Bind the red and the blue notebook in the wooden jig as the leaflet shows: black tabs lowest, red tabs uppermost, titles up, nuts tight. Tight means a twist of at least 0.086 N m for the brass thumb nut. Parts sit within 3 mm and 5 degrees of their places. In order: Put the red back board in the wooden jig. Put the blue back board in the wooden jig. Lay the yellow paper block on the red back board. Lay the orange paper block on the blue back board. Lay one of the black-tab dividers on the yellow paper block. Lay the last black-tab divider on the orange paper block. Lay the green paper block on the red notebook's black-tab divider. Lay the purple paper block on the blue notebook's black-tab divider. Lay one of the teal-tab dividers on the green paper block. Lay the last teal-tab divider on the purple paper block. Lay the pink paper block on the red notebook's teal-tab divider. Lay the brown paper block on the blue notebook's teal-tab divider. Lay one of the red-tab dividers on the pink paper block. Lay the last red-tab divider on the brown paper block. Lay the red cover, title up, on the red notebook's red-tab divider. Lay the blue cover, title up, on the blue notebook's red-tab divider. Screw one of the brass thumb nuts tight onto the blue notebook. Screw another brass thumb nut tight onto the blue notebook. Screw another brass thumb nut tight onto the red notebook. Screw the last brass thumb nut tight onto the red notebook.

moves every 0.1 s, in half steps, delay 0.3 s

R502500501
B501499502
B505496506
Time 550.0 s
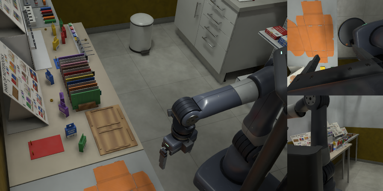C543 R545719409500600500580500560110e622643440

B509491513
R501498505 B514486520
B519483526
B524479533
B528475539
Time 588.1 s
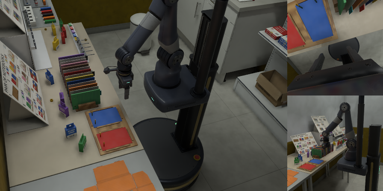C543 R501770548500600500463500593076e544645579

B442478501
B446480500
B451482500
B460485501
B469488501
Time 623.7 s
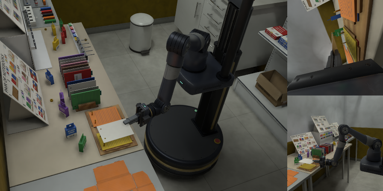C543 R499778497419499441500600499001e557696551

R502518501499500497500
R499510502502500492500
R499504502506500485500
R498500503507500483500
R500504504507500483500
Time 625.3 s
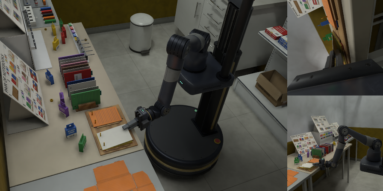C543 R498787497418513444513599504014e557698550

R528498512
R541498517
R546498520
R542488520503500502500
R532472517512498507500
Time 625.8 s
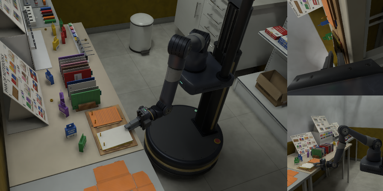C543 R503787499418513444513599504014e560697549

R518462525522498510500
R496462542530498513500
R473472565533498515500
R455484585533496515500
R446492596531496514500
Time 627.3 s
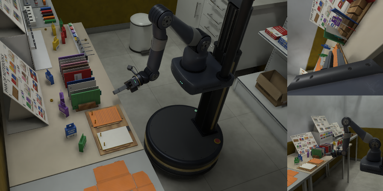C543 R481777554416523451480571568014e536679584

R442496598530498516500
R443494596530498516500
R444496599531498514500
R445494597530498513500
R445494597530498513500
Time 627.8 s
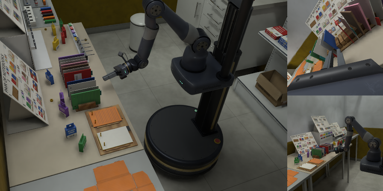C543 R463776583413525457469542586014e527678611

R443494596531498514500
R444496595530496513500
R454496582526498511500
R467496560518500508500
R479496536512500507500
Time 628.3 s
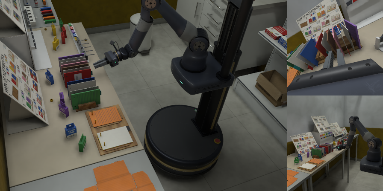C543 R447775609411526461463511592014e525679630

R493498517
hold
hold
hold
hold
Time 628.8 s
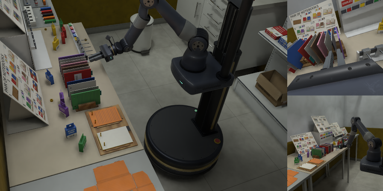C543 R442775618410525464462500593014e524681635

hold
hold
R501498498
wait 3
R489498496
R476498490
R467498485
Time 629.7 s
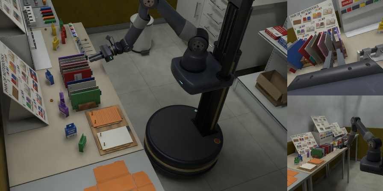C543 R442775618410525464463500593014e524681635

R464498486
R468498488
R476498490
R489498496
R497498498
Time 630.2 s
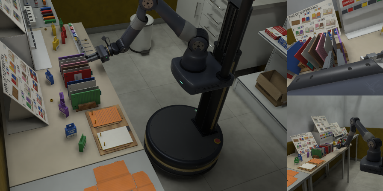C543 R434774615410525464463501593014e522683632

hold
R503498499500500500486
hold
R502498501
hold
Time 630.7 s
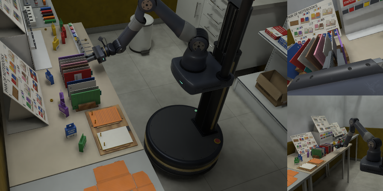C543 R432774614410525464463501593014e522684631

hold
hold
R514484504
R527468509
R535458511
R537454512
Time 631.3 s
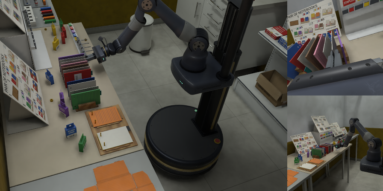C543 R432774614410525464463500593002e522684631

R531440511
R523424509
R517408507
R513404501498500499500
R520430477489500496500
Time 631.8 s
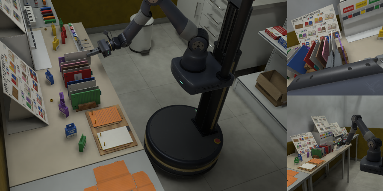C543 R440761617410525464463500593001e534670633

R530460450476500490500
R534490434469500486500
R535502430466500487500
R535506430466500487500
R536506431466498487500
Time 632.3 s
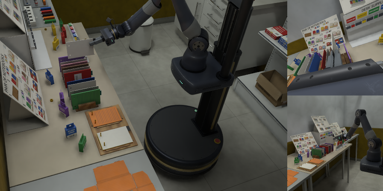C543 R446743611412525461463514592001e546659628

R537506429465498489500
R535508433466500487500
R534508432466500487500
R536506428466500487500
R536506431466500487500
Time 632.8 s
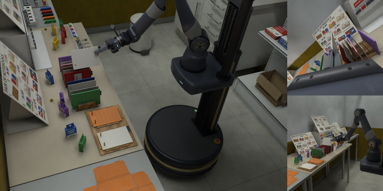C543 R455745591415522453467547582001e547658620

R536506431466500487500
R535506433466498487500
R535506433466498487500
R534506432466500487500
R535506430466500487500
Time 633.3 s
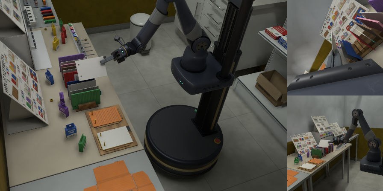C543 R465748572417517447475574563001e546660610

R535504433465500489500
R535506433465500489500
R535514433466500487500
R534526434468500488500
R530548437469498489500
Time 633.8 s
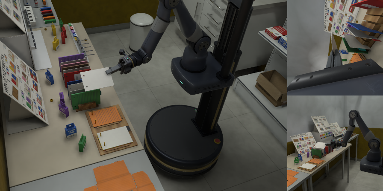C543 R473749555419510442485591538001e546663600

R525570445471498490500
R521584457477500491500
R517584468482500494500
R510568478489500496500
R508546486492500498500
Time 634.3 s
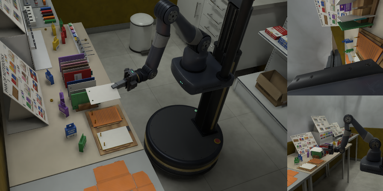C543 R482762536420502440497600507001e539680578

R506524494
hold
hold
hold
hold
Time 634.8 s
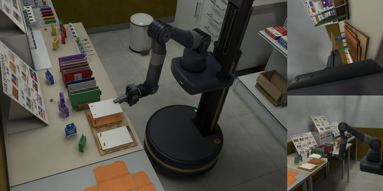C543 R484776531420499440500600499001e536692571

hold
R500498504
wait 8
R499516502
R499534502
R499536502
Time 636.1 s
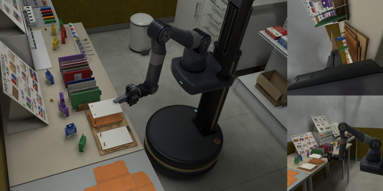C543 R484776532420499440500600499001e536692571

R501528503
R502522501499500497500
R500518500500500496500
R499510502503500490500
R501504503506500485500
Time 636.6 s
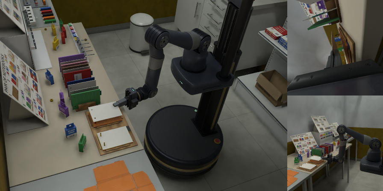C543 R484784532420499440500600499001e533700569

R501502503507500483500
R501506503506500485500
R501508503505500487500
R501508503
hold
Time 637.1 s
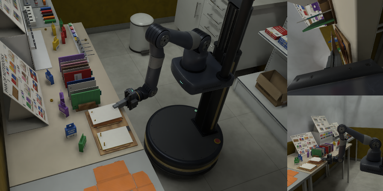C543 R484785531420507440507600502002e534697570

hold
hold
R502506504502500497500
R502502504500500500500
R503498502498500503500
R503490502496500507500
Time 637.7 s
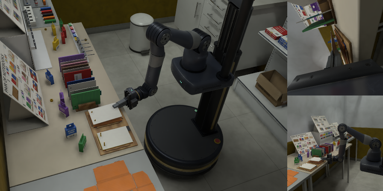C543 R484785531420508440508600503002e534696570

R503494502
hold
R499500502502500497500
R499506502502500492500
R501506503503500490500
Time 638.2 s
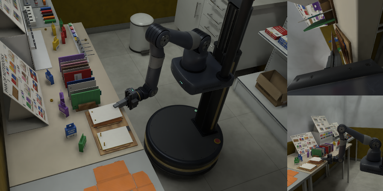C543 R484785532420505440506600501001e534697569

R501506503503500490500
hold
hold
hold
hold
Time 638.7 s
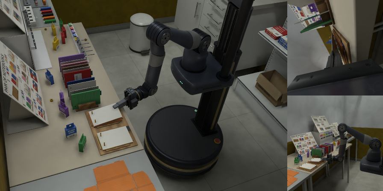C543 R484786532421513440513599504001e535695570

hold
R502498501500500500512
hold
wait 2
R510498506
R527498514
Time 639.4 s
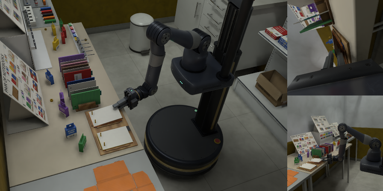C543 R484786531421513440513599504013e535694570

R539498516
R545498518
R543490518505498503500
R535476516512498507500
R522466513520498509500
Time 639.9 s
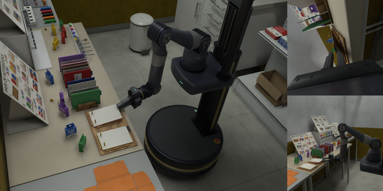C543 R491786534421513440513599504013e537694568

R510464511527498514500
R496472511532498517500
R484484511535498516500
R476490514535498516500
R476494514534498518500
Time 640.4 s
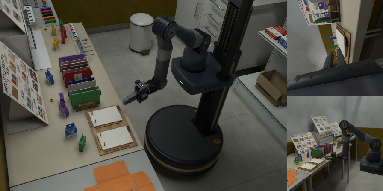C543 R496780537421516441504598521013e541686570

R474496513534498518500
R474496513535498516500
R477494512535498516500
R476494514535498516500
R474496513535498516500
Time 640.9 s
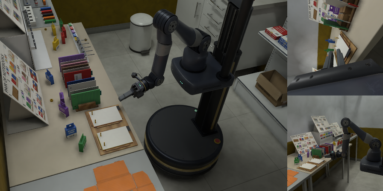C543 R489778540418522447487583554013e541680576

R474496513535498516500
R476494514535496516500
R476494514535496516500
R474494513532498517500
R474494513534498518500
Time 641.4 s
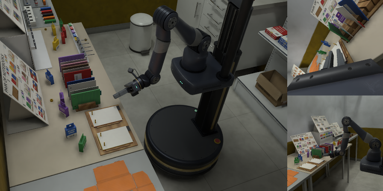C543 R482777543416526453474558578013e541678579

R476494514535498516500
R474494513535498516500
R474494513532498517500
R477494512532498517500
R479494511527498514500
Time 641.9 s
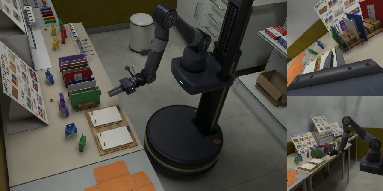C543 R476775546413527459466529590013e541677581

R486496508520498509500
R491496507513500505500
hold
R501498503502500501500
hold
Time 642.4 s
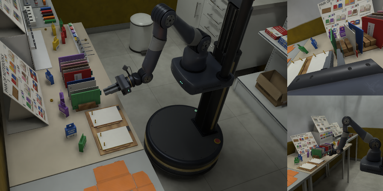C543 R470775548410526464463502593013e539677582

hold
hold
R482498492
R461498484
R455500482
R463500485
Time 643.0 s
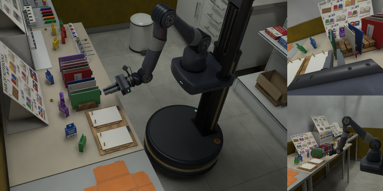C543 R468774548410525464463500593013e539678582

R477498491499498502500
hold
R501498503500500500500
R502498501500500500487
hold
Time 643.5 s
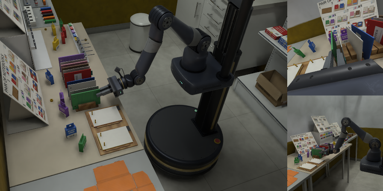C543 R460774544410525464462500593013e537680582

hold
hold
hold
hold
R515484506
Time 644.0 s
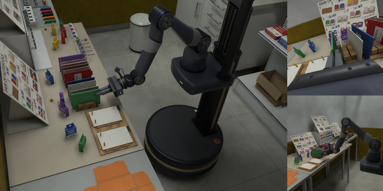C543 R460774544410525463462500593005e537680582

R530466513
R536454517
R536452517
R535446511494500499500
R533442503487500495500
R527458493476500490500
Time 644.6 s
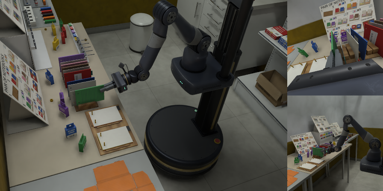C543 R467766547410525463462500593004e543672585

R522480483468500488500
R518492478464500486500
R518492478464500486500
R518492478463500488500
R519492476463500488500
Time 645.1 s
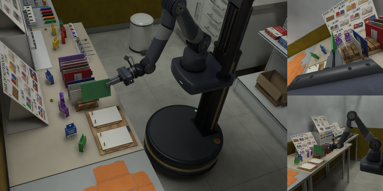C543 R474758544413525458463525590004e550665588

R518494478464500486500
R518492478463500485500
R517492480464500486500
R518492478464500486500
R520494474463500488500
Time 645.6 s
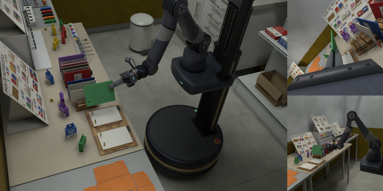C543 R479756538416521450470558575004e551665586

R521500473463500488500
R522506467464498486500
R524514456464498486500
R529526443464500486500
R534540432464500486500
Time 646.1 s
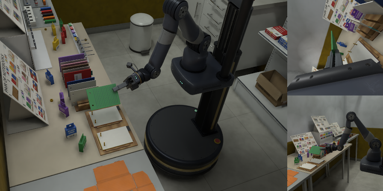C543 R484756530418514444479583551004e552668581

R535546425463500488500
R534550423463500488500
R535550421466500487500
R534546427468500488500
R528536445474498489500
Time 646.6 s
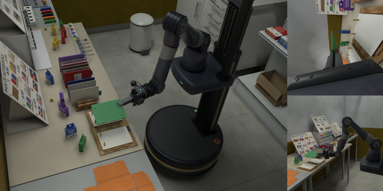C543 R492767511420505441491598520004e553682563

R520526463482498492500
R510512483490500497500
R505502496
hold
hold
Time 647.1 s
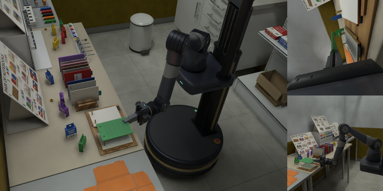C543 R499776497420500440500600499004e557695552

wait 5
R499516502
R499532502
R499536502
R499528502
R501520503
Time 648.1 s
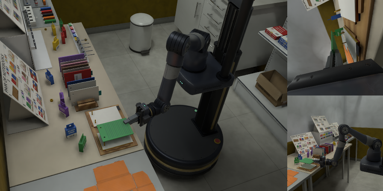C543 R499779497420500440500600499004e556698551

R501518503501500498500
R500510500502500492500
R499504502505500487500
R501498503506500485500
R501498503505500487500
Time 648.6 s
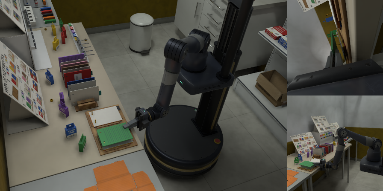C543 R498786497420501440501600500004e555702549

hold
R501498503499500497500
hold
hold
hold
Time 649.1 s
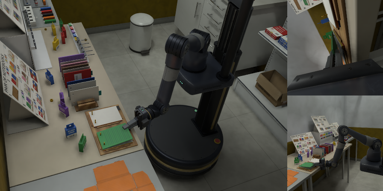C543 R498786497421511440511599504004e556697551

R501498503500500500510
hold
hold
hold
R509498505
R526498511
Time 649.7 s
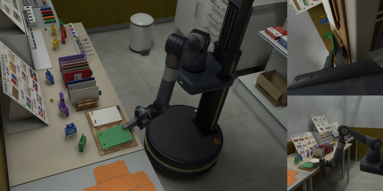C543 R498786497421512440512599504015e556697551

R539494516502500501500
R541486517505500503500
R532476521512500507500
R518462525523498512500
R496460542529498515500
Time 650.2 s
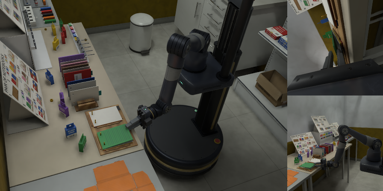C543 R504785499421512440511599505014e560695550

R470474571530498516500
R453490591531498514500
R446494598531498514500
R447496597529498515500
R445496600529498515500
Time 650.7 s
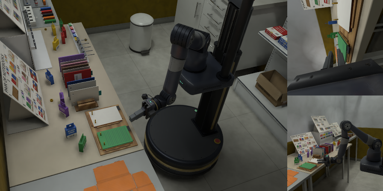C543 R503778511420517442499596528014e556684560

R448498599527498514500
R447496601529500515500
R445496600529500515500
R446496598530498513500
R446496598530498513500
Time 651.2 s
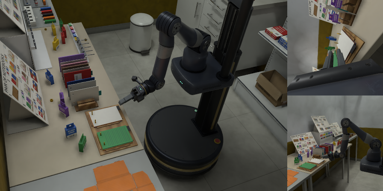C543 R488777538419521446486584553014e540680577

R445496600529498515500
R445496600529498515500
R447496597530498513500
R449496598530500513500
R448496599529500515500
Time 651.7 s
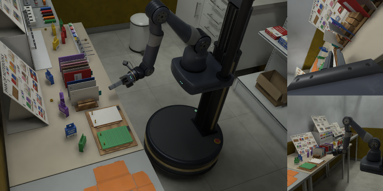C543 R474777562417524450476565572014e531678595

R446494598529498515500
R445496600529498515500
R445494600529498515500
R446496598530498513500
R448496595530500513500
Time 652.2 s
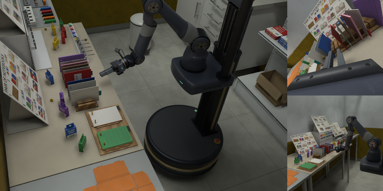C543 R458776591414526456467537587014e526678620

R449496593527500514500
R457494581523498512500
R469496561518500508500
R481498535511500504500
R494498515
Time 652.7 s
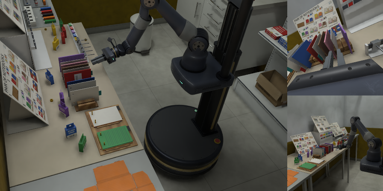C543 R443775617411525462463508592014e524681636

hold
hold
R500498500
hold
hold
